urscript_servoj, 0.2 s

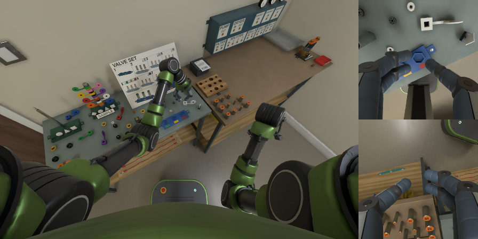R joints 21 -3 137 -29 -102 -147, 384 -392 915, 0 0 -100, -37 93 0, 20, tips 0 -19 145, 12 18 147, -12 18 147. L joints -18 35 78 40 -102 113, 622 -22 898, -1 1 -100, -13 -99 -1, 20, tips 0 19 146, 12 -18 146, -12 -18 146. Torso joints 562. Base. Head 0 60. Camera 100 -1 1551, 50 0 -87, 0 -100 0
servoj([0.3629, -0.0437, 2.3854, -0.5073, -1.7884, -2.5703]) # right
rq_move(215) # right
set_thumb([0.000, -0.019, 0.145]) # right
set_index([0.012, 0.018, 0.147]) # right
set_middle([-0.012, 0.018, 0.147]) # right
servoj([-0.3065, 0.6193, 1.3661, 0.6966, -1.7822, 1.9779]) # left
rq_move(215) # left
set_thumb([0.000, 0.019, 0.146]) # left
set_index([0.012, -0.018, 0.146]) # left
set_middle([-0.012, -0.018, 0.146]) # left
set_torso([0.562])
set_base([0.000, 0.000, 0.0000])
set_head([-0.0011, 1.0472])

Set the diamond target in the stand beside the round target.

servoj([0.3638, -0.0436, 2.3853, -0.5061, -1.7886, -2.5705]) # right
rq_move(214) # right
set_thumb([0.000, -0.019, 0.146]) # right
servoj([-0.4123, 0.7471, 1.1306, 0.7068, -1.7492, 1.8389]) # left
rq_move(216) # left
set_index([0.012, -0.018, 0.147]) # left
set_middle([-0.012, -0.017, 0.146]) # left
set_base([0.000, 0.000, -0.0002])
